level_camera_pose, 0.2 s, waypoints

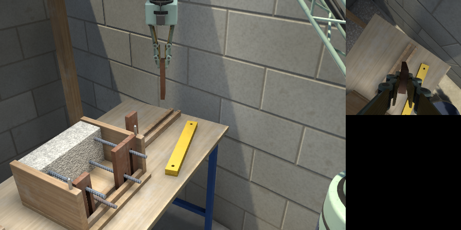R -45 491 1279, 0 100 2, 100 1 -5, 17. Camera 814, 0 50 86, 100 1 0
R489623570500600502600501495017

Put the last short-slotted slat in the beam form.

R480614547500600500587500550000
